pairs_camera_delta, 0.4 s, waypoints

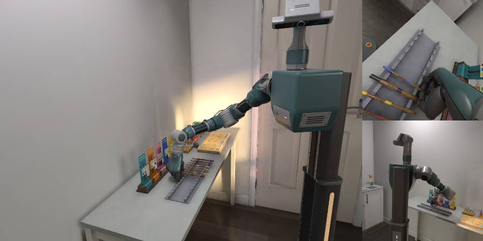R -1 304 1217, 20 79 58, -40 61 -69, 0, tips 18 36 106, 19 53 108, 6 44 71, -10 40 63, -21 39 57. Base. Camera 625, -5 -96 -26

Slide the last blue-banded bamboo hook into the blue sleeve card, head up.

position x=-6 y=-34 z=-6 rotation rx=+0.1 ry=-0.9 rz=+1.4 grip=+1 thumb thumb_x=+0 thumb_y=+2 thumb_z=+0 index index_x=+0 index_y=-1 index_z=-1 middle middle_x=+0 middle_y=-1 middle_z=-1 ring ring_x=+0 ring_y=+0 ring_z=+0 little little_x=+0 little_y=+0 little_z=+0 | base forward=+0 left=+0 turn_left=+0.0
